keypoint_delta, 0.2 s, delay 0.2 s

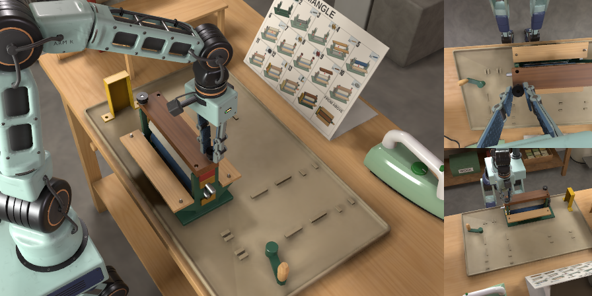R -20 885 778, 0 100 0, -71 0 70, 28. Base. Camera 1112, 0 75 66, 100 0 0

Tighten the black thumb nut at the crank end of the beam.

R501501502529500522473500478 B500500500
